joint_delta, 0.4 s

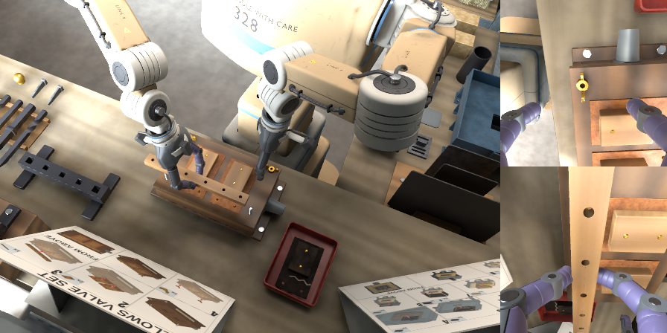R joints 107 3 -112 82 -51 24 -12, 411 3 140, -5 33 -94, -99 -13 1, 17, tips 0 -16 145, 0 17 146. L joints 110 9 -105 126 -69 7 34, 269 112 126, 1 -1 -100, 99 13 1, 84, tips 0 51 146, 0 -50 147. Torso joints 498. Base. Camera 735 312 984, -43 -23 -87, -53 85 4

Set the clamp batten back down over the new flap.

R471450497456510484507485t500529484i500456470 L500498499496499505497501t500500500i500499500 B500500500
